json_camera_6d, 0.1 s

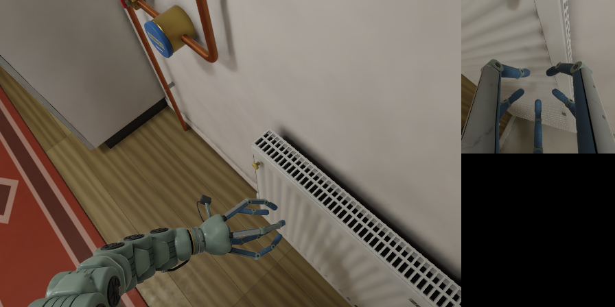R 108 175 833, 90 -12 42, 42 49 -77, 61, tips 0 -37 191, 35 -11 192, 22 30 192, -22 30 192, -35 -11 192. Camera 1554, -12 -46 -88
{"arm": {"position": [0.108, 0.175, 0.833], "rotation": [0.116, -0.866, -0.487, 0.421, 0.487, -0.766], "gripper": 0.061, "thumb": [0.000, -0.037, 0.191], "index": [0.035, -0.011, 0.192], "middle": [0.022, 0.030, 0.192], "ring": [-0.022, 0.030, 0.192], "little": [-0.035, -0.011, 0.192]}}

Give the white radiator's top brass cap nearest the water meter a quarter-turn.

{"arm": {"position": [0.089, 0.141, 0.856], "rotation": [-0.041, -0.863, -0.504, 0.485, 0.424, -0.765], "gripper": 0.062, "thumb": [0.000, -0.037, 0.191], "index": [0.036, -0.012, 0.192], "middle": [0.022, 0.031, 0.192], "ring": [-0.022, 0.031, 0.192], "little": [-0.036, -0.012, 0.192]}}
